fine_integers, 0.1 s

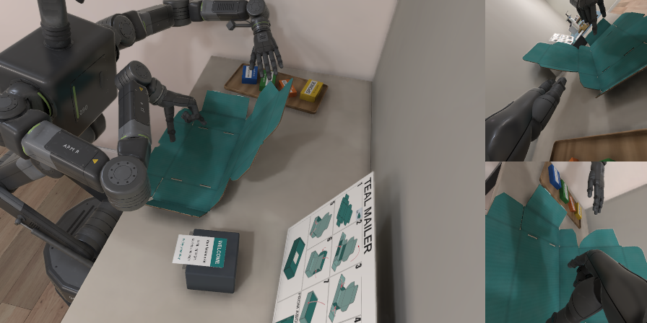R 365 63 905, 38 -19 -90, 49 87 2, 66, tips 15 -8 124, 15 102 125, 6 44 75, -10 40 66, -22 39 59. L 486 428 902, 33 -22 -92, -30 90 -32, 28, tips 55 -104 74, 27 -143 97, 4 -150 106, -18 -145 98, -40 -123 85. Base. Camera 775 -734 1674, -20 67 -71, 94 33 4
36485,6270,90503,6985,26159,-1230,6620,1548,-825,12412,1532,10216,12492,599,4373,7458,-1000,4037,6617,-2151,3937,5938,48639,42770,90212,-5118,27783,-3981,2783,5501,-10379,7440,2652,-14313,9657,436,-15011,10623,-1807,-14474,9775,-4005,-12307,8489,0,0,0

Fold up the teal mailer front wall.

36483,6289,90975,7393,26350,-1292,6599,1574,-865,12478,1525,10214,12506,599,4375,7468,-1005,4046,6567,-2106,3878,5879,48644,42774,90233,-5083,27785,-4006,2793,5502,-10351,7518,2645,-14316,9652,436,-15335,10198,-1813,-14471,9779,-4031,-12268,8480,2,-10,0
